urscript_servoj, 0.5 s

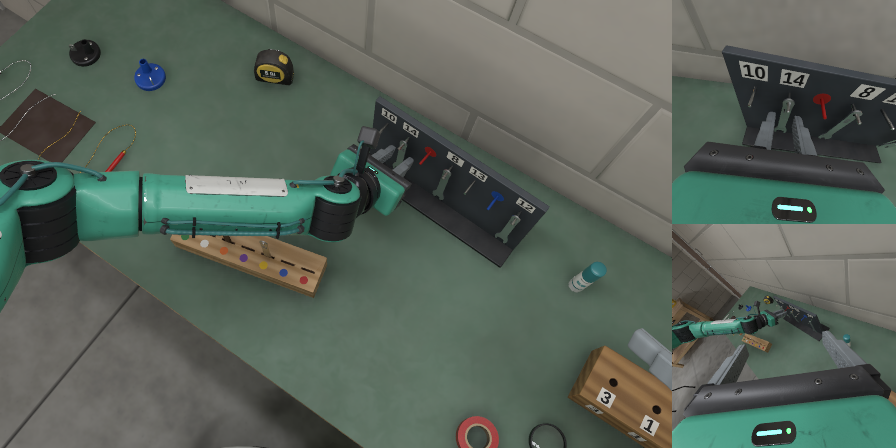R joints 34 46 -14 107 -90 72 -7, 625 -252 424, 41 76 -51, 71 -61 -34, 110. L joints 53 25 -81 74 0 -45 -100, 784 134 107, 84 -5 -55, -6 -100 0, 26. Torso joints 819. Camera 352 -40 971, 30 21 -93, 57 -82 0
servoj([0.6013, 0.8016, -0.2507, 1.8650, -1.5730, 1.2550, -0.1278]) # right
rq_move(0) # right
servoj([0.9204, 0.4427, -1.4129, 1.2833, 0.0015, -0.7833, -1.7506]) # left
rq_move(195) # left
set_torso([0.819])

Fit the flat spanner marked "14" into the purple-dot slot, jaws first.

servoj([0.9299, 0.4241, -1.4116, 1.2401, 0.0109, -0.7570, -1.7572]) # left
